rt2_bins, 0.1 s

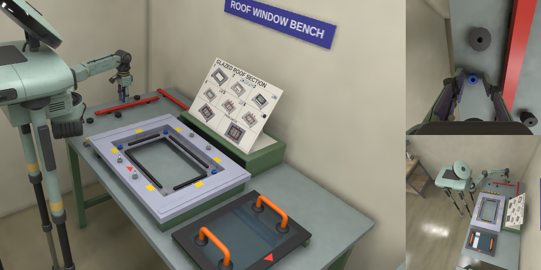R 701 438 22, 0 0 -100, 0 -100 0, 40. Base. Camera -146 -1204 953, 57 63 -53, 78 -62 8

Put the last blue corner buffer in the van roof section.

0 128 128 128 128 128 128 224 128 128 128
